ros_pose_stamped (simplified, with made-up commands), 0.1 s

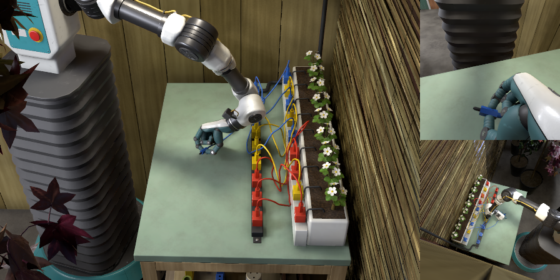R -30 -508 41, -52 21 -83, 37 93 0, 1, tips 17 34 106, 19 56 107, 7 45 62, -10 43 56, -22 42 51. Base. Camera -1282 -989 1242, 71 26 -65, 31 -95 -4
pose: {position: {x: -0.0297, y: -0.5082, z: 0.0405}, orientation: {x: -0.182, y: -0.939, z: -0.056, w: 0.287}}
gripper: {position: 0.0014}
thumb: {thumb_x: 0.0166, thumb_y: 0.0341, thumb_z: 0.1065}
index: {index_x: 0.0186, index_y: 0.0561, index_z: 0.1074}
middle: {middle_x: 0.0065, middle_y: 0.0450, middle_z: 0.0624}
ring: {ring_x: -0.0103, ring_y: 0.0430, ring_z: 0.0557}
little: {little_x: -0.0220, little_y: 0.0420, little_z: 0.0509}
base: {forward: 0.0000, left: 0.0000, turn_left: 0.000}

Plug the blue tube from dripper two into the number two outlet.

pose: {position: {x: -0.0232, y: -0.5033, z: 0.0429}, orientation: {x: -0.176, y: -0.936, z: -0.046, w: 0.300}}
gripper: {position: 0.0006}
thumb: {thumb_x: 0.0184, thumb_y: 0.0440, thumb_z: 0.1008}
index: {index_x: 0.0202, index_y: 0.0461, index_z: 0.1022}
middle: {middle_x: 0.0065, middle_y: 0.0444, middle_z: 0.0623}
ring: {ring_x: -0.0107, ring_y: 0.0436, ring_z: 0.0553}
little: {little_x: -0.0217, little_y: 0.0422, little_z: 0.0510}
base: {forward: -0.0001, left: 0.0000, turn_left: 0.000}
